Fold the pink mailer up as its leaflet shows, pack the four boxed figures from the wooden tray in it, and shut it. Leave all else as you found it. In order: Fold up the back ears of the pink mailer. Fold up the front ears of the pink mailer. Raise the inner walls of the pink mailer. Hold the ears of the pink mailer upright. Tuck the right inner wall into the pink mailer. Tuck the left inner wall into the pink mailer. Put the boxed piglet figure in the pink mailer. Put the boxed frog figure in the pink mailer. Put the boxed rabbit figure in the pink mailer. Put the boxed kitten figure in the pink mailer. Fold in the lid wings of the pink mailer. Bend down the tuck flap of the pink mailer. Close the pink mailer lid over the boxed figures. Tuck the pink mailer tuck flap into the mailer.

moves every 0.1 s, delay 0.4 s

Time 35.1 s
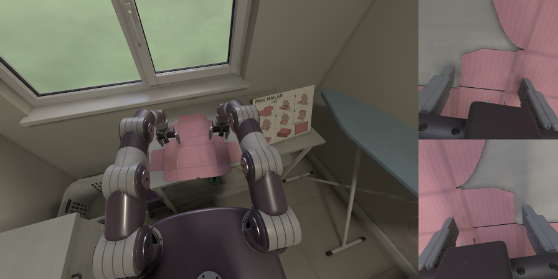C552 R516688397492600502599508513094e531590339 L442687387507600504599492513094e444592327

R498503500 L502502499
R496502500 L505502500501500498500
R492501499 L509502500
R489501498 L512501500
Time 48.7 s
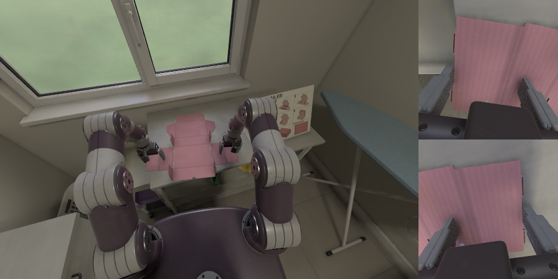C552 R531690373494600500599506513094e538575331 L423688359507600501599493512094e432577317

R495495498 L505494500
R495491498 L505491499
R495489497 L506489499
R493486497 L508487499
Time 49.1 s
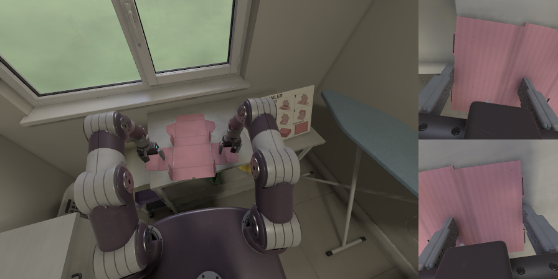C552 R531690373494600500599505512094e538575331 L423687359506600501599494512094e432577317

R491484497 L510484500
R489483497 L512483500
R486483497 L514483500
R484484497 L516485501
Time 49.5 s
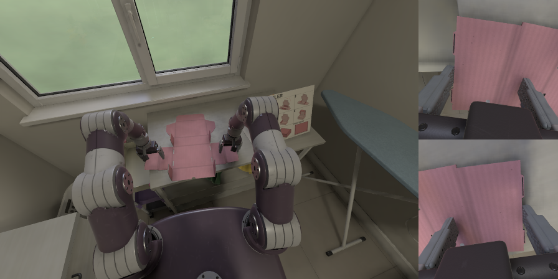C552 R530685373494600500599506513094e538572329 L423683359506600501599494512094e433574315

R485487497 L514488501
R501498499499499504500 L497498499500500496500
R520509502499500505500 L479509496501500496500
R524523502500500505500 L477523495502500495500
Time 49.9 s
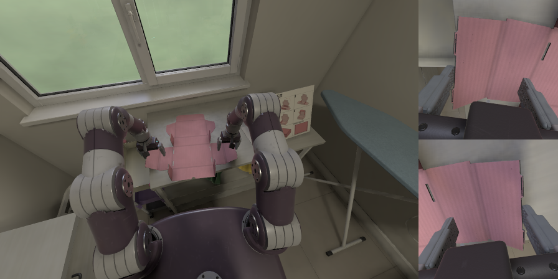C552 R526678373494600500599506512094e536568327 L427676360506600501599494512094e435569314

R517531502502500505500 L484531497502500496500
R504523500502500504500 L497524498502500497500
R493506498501500504500 L508506500502500497500
R488485497502500507500 L513484500503500494500
